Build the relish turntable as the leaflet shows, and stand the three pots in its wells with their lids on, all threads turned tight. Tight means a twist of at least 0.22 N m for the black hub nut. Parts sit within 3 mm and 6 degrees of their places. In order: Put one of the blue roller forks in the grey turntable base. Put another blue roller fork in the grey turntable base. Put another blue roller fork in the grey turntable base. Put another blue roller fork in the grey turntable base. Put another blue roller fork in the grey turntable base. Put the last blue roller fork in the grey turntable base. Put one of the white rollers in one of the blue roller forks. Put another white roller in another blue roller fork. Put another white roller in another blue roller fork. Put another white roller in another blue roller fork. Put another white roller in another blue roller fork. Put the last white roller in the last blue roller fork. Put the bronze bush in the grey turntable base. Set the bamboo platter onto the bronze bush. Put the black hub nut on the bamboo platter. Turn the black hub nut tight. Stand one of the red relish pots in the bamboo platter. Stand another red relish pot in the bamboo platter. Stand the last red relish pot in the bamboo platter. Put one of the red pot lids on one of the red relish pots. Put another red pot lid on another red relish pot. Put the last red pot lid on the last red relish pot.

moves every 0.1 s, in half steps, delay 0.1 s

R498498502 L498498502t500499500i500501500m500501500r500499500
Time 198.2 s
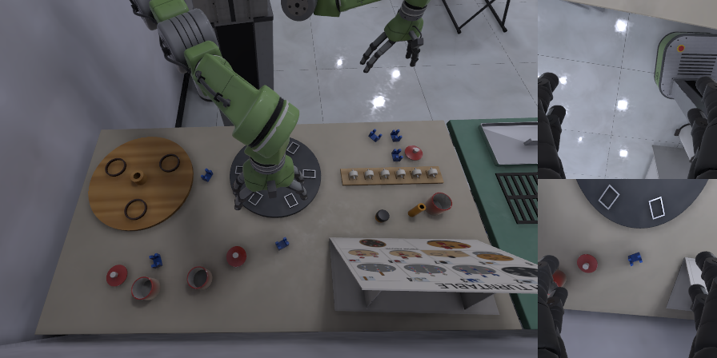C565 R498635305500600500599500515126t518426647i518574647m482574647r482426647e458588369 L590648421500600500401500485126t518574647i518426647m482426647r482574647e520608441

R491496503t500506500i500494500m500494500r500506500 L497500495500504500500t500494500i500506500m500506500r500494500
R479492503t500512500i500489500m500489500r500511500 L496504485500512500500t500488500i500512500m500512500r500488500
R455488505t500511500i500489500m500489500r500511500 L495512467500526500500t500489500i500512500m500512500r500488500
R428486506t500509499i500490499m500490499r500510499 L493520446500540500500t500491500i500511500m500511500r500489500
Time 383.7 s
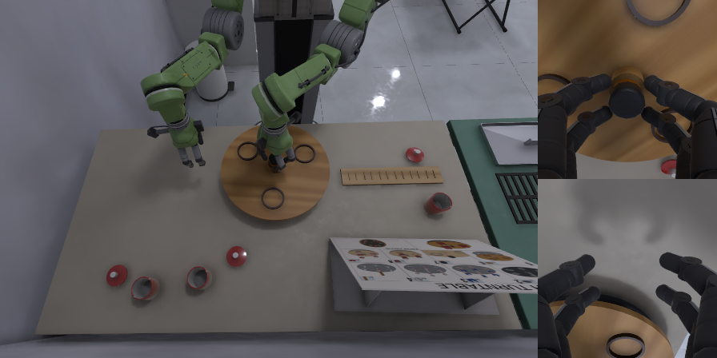C565 R440671354500600500480500598061t518462646i518539646m482538647r482462646e466621426 L501667346500600500579500439030t518523647i518477647m482477647r482523647e545621406

L502498502500392500500
L502500502500390500500
L502500502500390500500
L500498502500392500500
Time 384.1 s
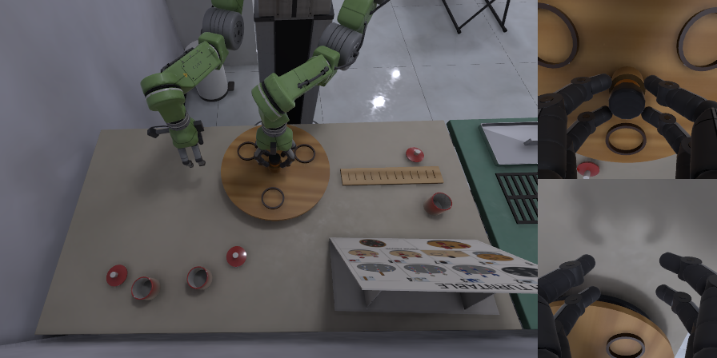C565 R440671354500600500480500598061t518462646i518539646m482538647r482462646e466621426 L501667345500600500599500513030t518523647i518477647m482477647r482523647e545623406

L502498502500392502500
L502498502500392502500
L502500502500392500500
L502498502500394500500t500497500i500503500m500503500r500497500
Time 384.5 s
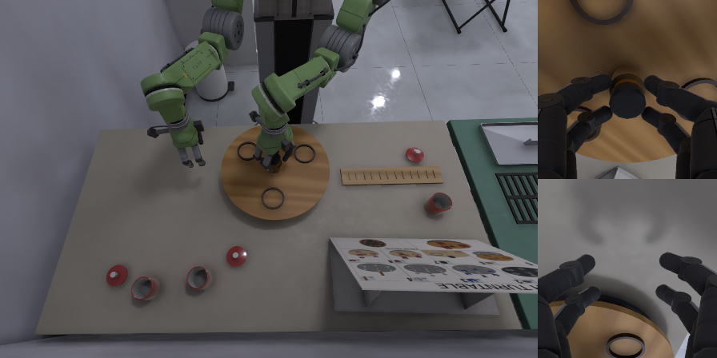C565 R440671354500600500480500598061t518462646i518539646m482538647r482462646e466621426 L501667346500600500562500578030t518523647i518477647m482477647r482523647e545624406

L502498502500412500500t500492500i500509500m500508500r500491500
L502500502500436500500i500506500m500506500r500494500
L502498500500466500500t500493498i500511497m500510497r500489497
L502498502t500485493i500522490m500522490r500478490
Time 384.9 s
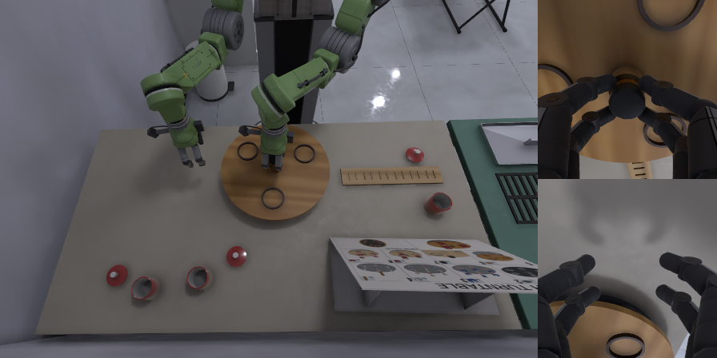C565 R440671354500600500480500598061t518462646i518539646m482538647r482462646e466621426 L500667346500600500511500599017t518517647i518483647m482483647r482517647e545624406

L502498502498498500500t500479490i500529485m500529485r500470484
Lm500526487
hold
L502496502500504500500i500527485m500525487r500473485
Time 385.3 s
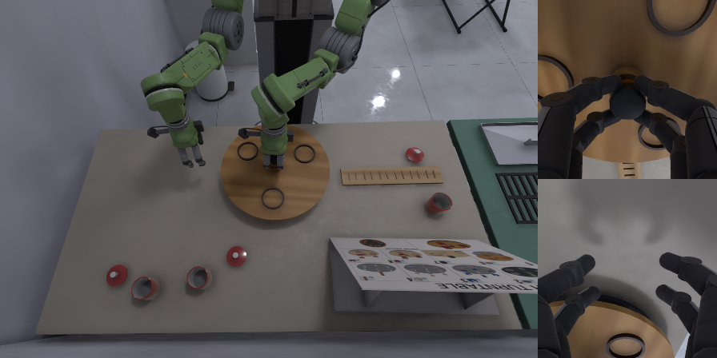C565 R440671354500600500480500598061t518462646i518539646m482538647r482462646e466621426 L501667346500600500508500600009t519513645i518487645m482488645r482513645e545624406

L502496502500522500500t499482491i500528485m500526487r500472485
L502496502500544500500i500529484m500527486r500471484
L502498502500570500500t499481490
L502498502500592500500i500530483m500527485r500470483
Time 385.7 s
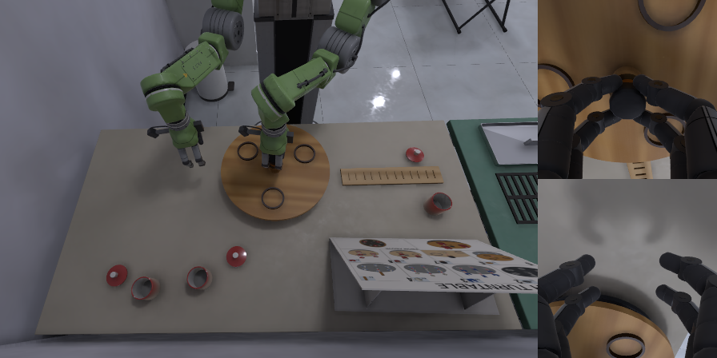C565 R440671354500600500480500598061t518462646i518539646m482538647r482462646e466621426 L501667346500600500529500596009t519512645i518487645m482488645r482513645e545624406

L502498502500602500500
L502498502500604500500
L502498502500606500500
L502498502500606500500
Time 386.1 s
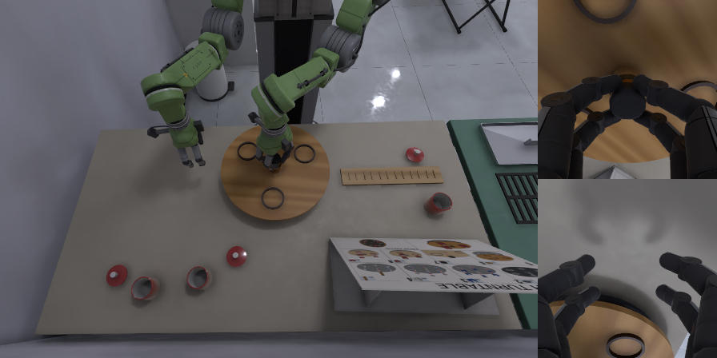C565 R440671354500600500480500598061t518462646i518539646m482538647r482462646e466621426 L501667346500600500585500553009t519512645i518487645m482488645r482513645e545623406

L502498502500604500500
L502498502500604500500
L502498502500606500500
L502498502500606500500
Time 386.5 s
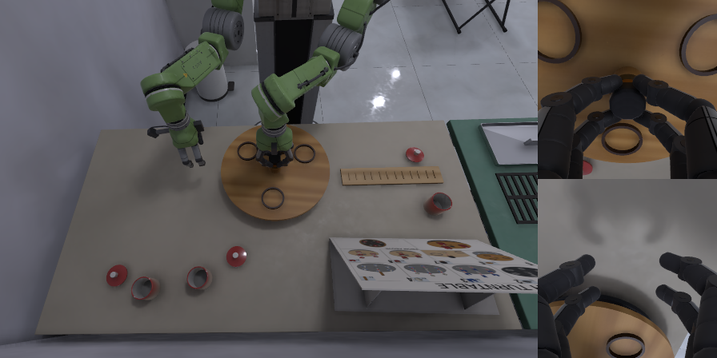C565 R440671354500600500480500598061t518462646i518539646m482538647r482462646e466621426 L500667346500600500598500481009t519512645i518487645m482488645r482513645e545622406

L502498502500604500500
L502498502500602500500
L502498502500584500500
L502498502500562500500
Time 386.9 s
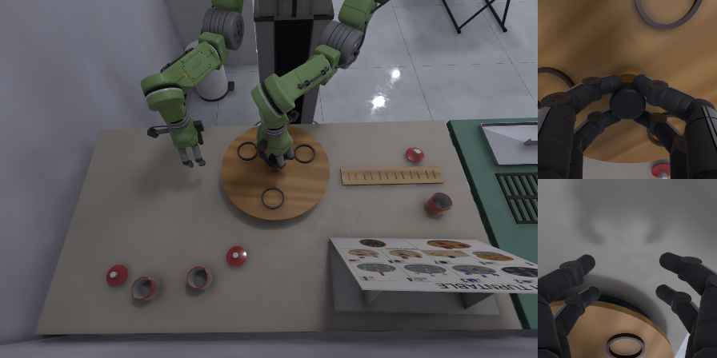C565 R440671354500600500480500598061t518462646i518539646m482538647r482462646e466621426 L500667346500600500560500420009t519512645i518487645m482488645r482513645e545620407

L502496502500534500500
hold
Li501530482m501527485r501470483
hold
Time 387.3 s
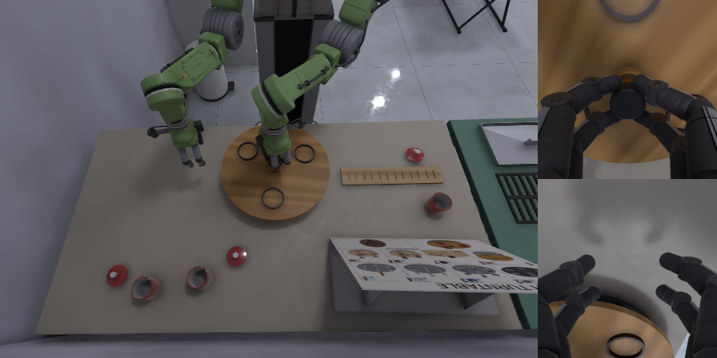C565 R440671354500600500480500598061t518462646i518539646m482538647r482462646e466621426 L500667346500600500542500409009t519512645i518487645m482488645r482513645e545620407

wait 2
Li501530482m501527485r501470483
Li501530482m501527485r501470483
L502494502t498481490i501530482m501527485r501470483
Li501530482m501527485r501470483
Li501530482m502527485r502470483
Li502530482m502527485r502470483
L502494502500508500500i502530482m502527485r502470483
L502494502500520500500i502530482m502527485r502470483
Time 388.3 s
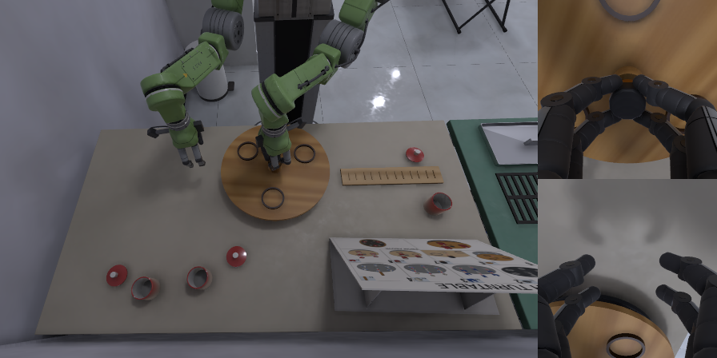C565 R440671354500600500480500598061t518462646i518539646m482538647r482462646e466621426 L500667346500600500541500409009t519512645i518487645m482488645r482513645e545620407

L502496502500536500500i502530482m502527485r502470483
L502496502500552500500i502530482m502527485r502470483
L502494502500554500500i502531482m502527485r502470483
L502494502500546500500i502531482m502527485r502470483
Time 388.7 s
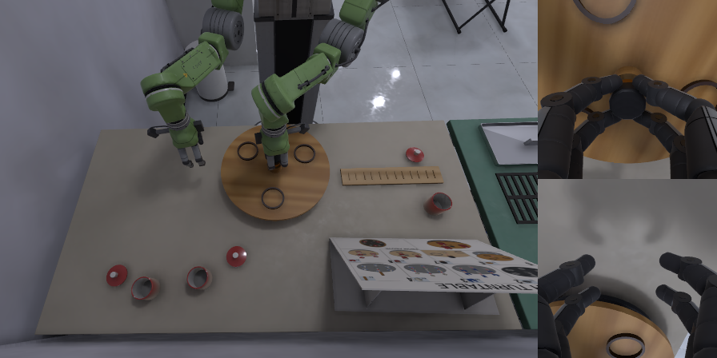C565 R440671354500600500480500598061t518462646i518539646m482538647r482462646e466621426 L500667346500600500511500401008t519512645i518487645m482488645r482513645e545619407

L502496502500530500500i502530482m502527485r502470483
Li502530482m502527485r502470483
Li502530482m502527485r502470483
Li502530482m502527485r502470483
